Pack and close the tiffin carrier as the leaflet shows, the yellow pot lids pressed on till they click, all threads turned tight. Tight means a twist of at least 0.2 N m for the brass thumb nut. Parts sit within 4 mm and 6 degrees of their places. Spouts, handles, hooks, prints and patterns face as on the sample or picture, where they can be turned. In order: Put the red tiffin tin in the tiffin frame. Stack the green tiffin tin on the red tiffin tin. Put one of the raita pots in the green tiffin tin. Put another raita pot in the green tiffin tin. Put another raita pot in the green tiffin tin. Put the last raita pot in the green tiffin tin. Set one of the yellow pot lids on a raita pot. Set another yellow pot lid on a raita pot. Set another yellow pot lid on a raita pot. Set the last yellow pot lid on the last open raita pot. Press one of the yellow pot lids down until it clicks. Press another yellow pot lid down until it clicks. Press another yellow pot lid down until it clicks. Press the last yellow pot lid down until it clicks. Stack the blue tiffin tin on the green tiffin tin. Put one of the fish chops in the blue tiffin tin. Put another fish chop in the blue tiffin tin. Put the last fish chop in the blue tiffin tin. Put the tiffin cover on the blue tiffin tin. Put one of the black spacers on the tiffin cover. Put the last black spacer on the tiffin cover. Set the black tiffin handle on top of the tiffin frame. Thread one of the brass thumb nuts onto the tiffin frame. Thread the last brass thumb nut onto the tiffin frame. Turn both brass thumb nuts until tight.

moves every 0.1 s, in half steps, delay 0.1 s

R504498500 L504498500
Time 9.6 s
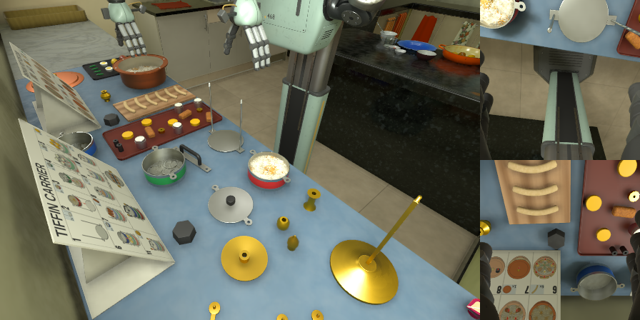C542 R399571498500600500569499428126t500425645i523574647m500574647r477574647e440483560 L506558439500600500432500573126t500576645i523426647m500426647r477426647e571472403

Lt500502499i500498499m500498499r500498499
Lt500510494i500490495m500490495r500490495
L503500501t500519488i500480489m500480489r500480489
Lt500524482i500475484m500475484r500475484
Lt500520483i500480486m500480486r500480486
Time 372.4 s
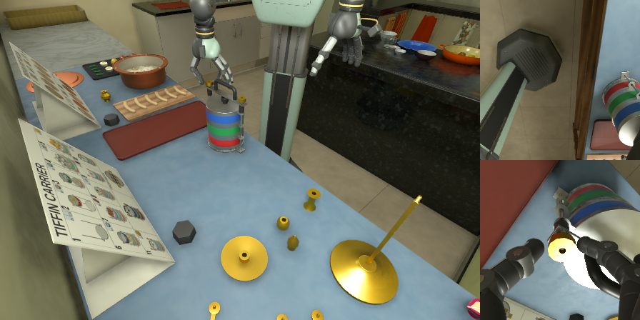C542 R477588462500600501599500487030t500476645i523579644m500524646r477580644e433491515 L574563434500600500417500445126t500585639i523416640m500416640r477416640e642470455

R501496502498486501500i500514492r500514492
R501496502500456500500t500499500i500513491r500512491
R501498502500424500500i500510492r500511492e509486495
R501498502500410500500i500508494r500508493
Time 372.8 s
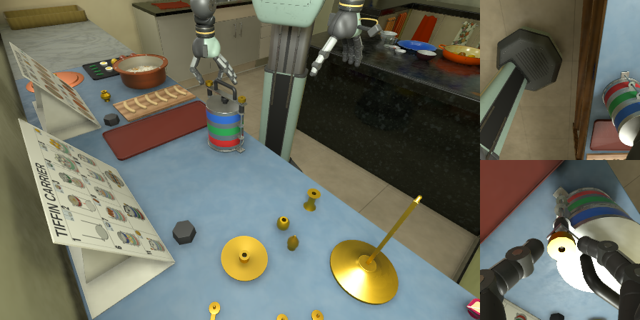C542 R477587462500600500599500511031t500475645i523596635m500524646r477595635e433490515 L574563434500600500417500445126t500585639i523416640m500416640r477416640e642470455

R499498503500406500500i500505496
R501498502500406500500r500503498
R501498502500406500500i500501499e510482497
R499498503500408500500
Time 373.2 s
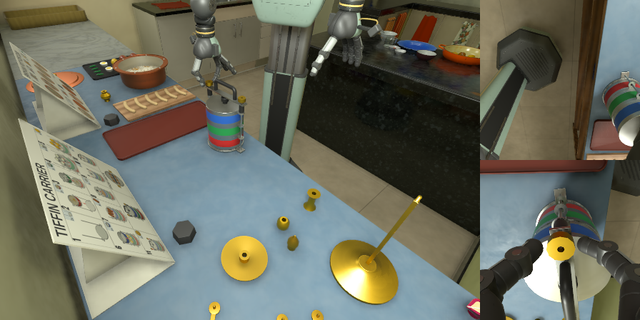C542 R477587462500600500568500573031t500475645i523602630m500524646r477602629e434487515 L574563434500600500417500445126t500585639i523416640m500416640r477416640e642470455

R499498503498406501500
R501498502497406499500
R501500502499414498500e510484497
R500500504500446500500
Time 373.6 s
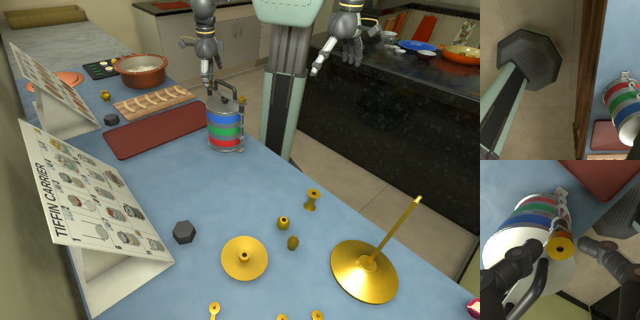C542 R477587461500600500497500600031t500475645i523602629m500524646r477603629e436483515 L574563434500600500417500445126t500585639i523416640m500416640r477416640e642470455

hold
R501498502500498500500
R501498502500500500500
hold
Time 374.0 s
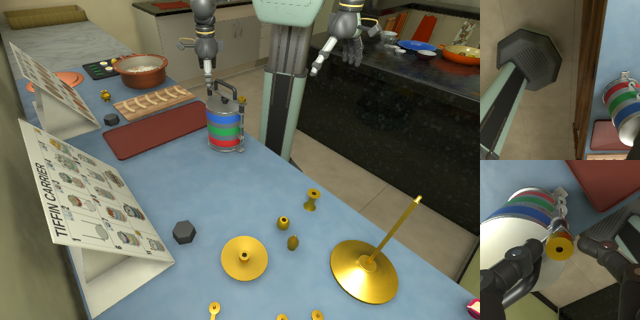C542 R477587461500600500489500599031t500475645i523602629m500524646r477602629e437482515 L574563434500600500417500445126t500585639i523416640m500416640r477416640e642470455

hold
Lt500499501i500497499m500501501r500497499
Lt500495503i500494497m500504503r500491496
Lt500492505i500489494m500508505r500486492
Lt500491505i500487492m500509505
Lt500493504m500507504r500492494
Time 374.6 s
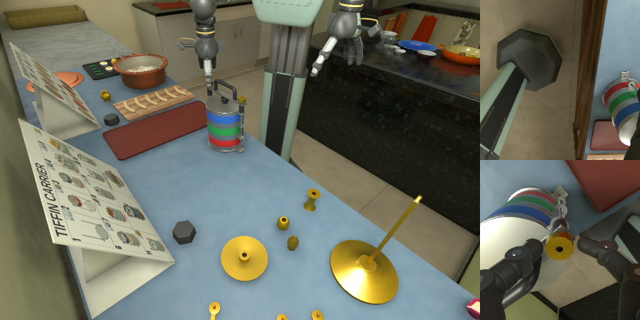C542 R477587462500600500488500599031t500475645i523602629m500524646r477602629e437482515 L574563434500600500417500445126t500581642i523409637m500421643r477405635e642470455

Lr500494495
Li500496497
Li500496497
L499498503t500498500m500502500
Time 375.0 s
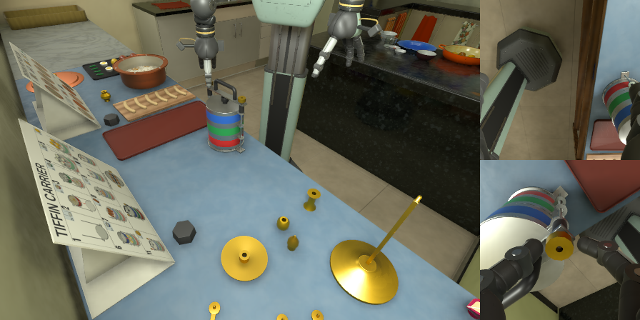C542 R477587462500600500489500599031t500475645i523602629m500524646r477602629e437482515 L574563434500600500417500445126t500576645i523400631m500426646r477398630e642470455

L492496502t500495500m500506500
L480494501500498500500t500492500m500509500
L462492502500492500500t500489500m500510500
L446490501500484500500t500489500m500511500
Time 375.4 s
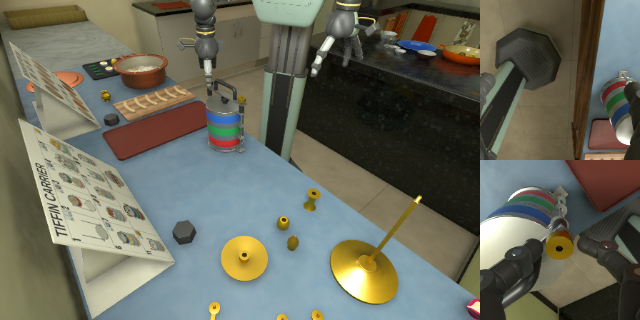C542 R477587462500600500489500599031t500475645i523602629m500524646r477602629e437482515 L571562433500600500418500443119t500570645i523397629m500433647r477398629e640469454

L436490500500476500500t500491500m500511500
L436492498500472500500t500493500m500511500
L436492500500472500500t500494500m500511500
L437494502500472500500t500494500m500512500
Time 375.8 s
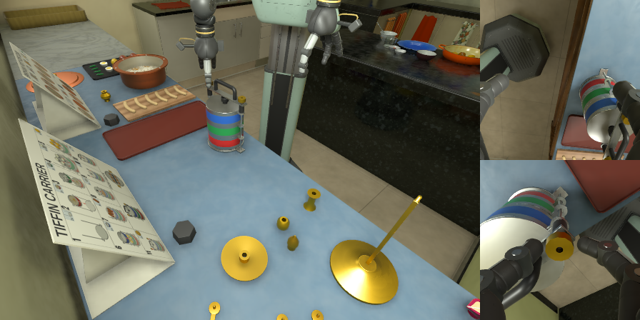C542 R477587461500600500489500599031t500475645i523602629m500524646r477602629e437482515 L557561433500600500429500429096t500560645i523397629m500446647r477398629e628468451

L436496500498472501500t500493500m500512500
L436498500498470501500t500492500m500512500e435498494
L438498499500470500500t500491500m500512500
L436500500500470500500t500491500m500512500
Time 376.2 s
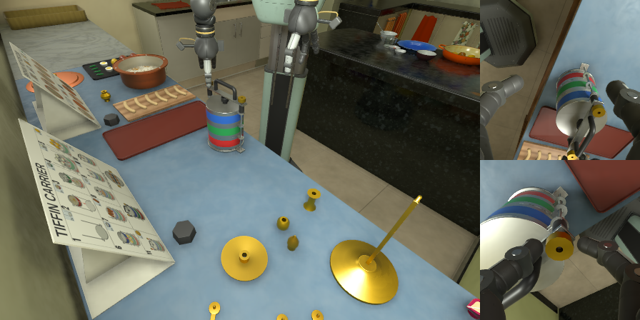C542 R477587462500600500489500599031t500475645i523602629m500524646r477602629e437482515 L543560432500600500447500415075t500553645i523397629m500460647r477398629e615467449

L436504500498472501500t500491500m500511500
L438506499498472501500t500491500m500505500
L438510499500472500500t500491500m500504500
L439514501500472500500t500491500
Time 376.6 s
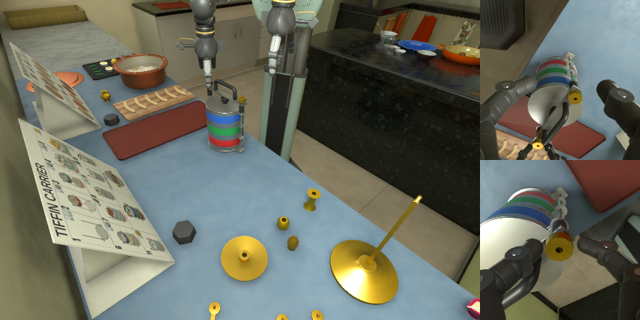C542 R477587462500600500489500599031t500475645i523602629m500524646r477602629e437482515 L528562432500600500467500406056t500543646i523397629m500470647r477398629e601469448

L441518500498470501500t500490500m500502500
L444524498498470501500
L450532499500472500500t500497499i500501501m500507499r500501501
L455538501500472500500t500498499i500501500m500501500r500499500
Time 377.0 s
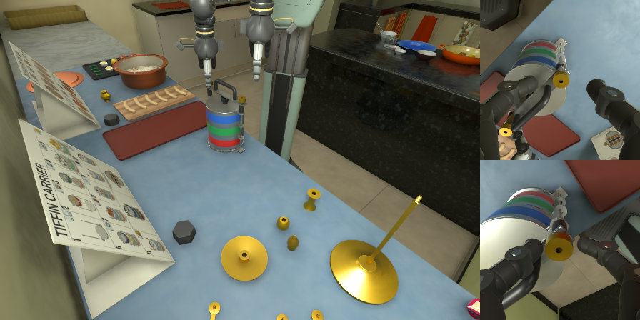C542 R477587462500600500489500599031t500475645i523602629m500524646r477602629e437482515 L515567431501600500489500401044t500534646i523397629m500472647r477398629e587474447

L464542501499474503500t500496500i500500499
L473544501499478503500t500496499i500500499m500503499r500500501
L485544501498486501500t500491498i500502502m500510497r500504503
L494538501498492501500t500498500i500499500m500498500r500500499
